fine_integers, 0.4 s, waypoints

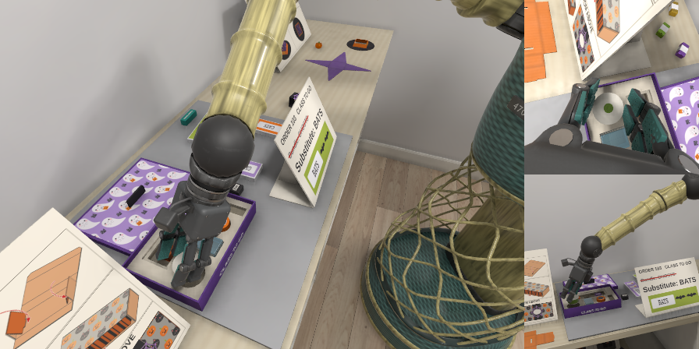R 879 168 89, 43 25 -87, 51 -86 0, 50. Base. Camera 760 438 561, -7 -70 -71, -99 12 -2
87938,16799,8937,-28077,-7704,-7472,5029,0,0,0

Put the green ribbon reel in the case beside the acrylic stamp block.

87974,16821,7839,-28079,-7704,-7471,4047,6,0,4
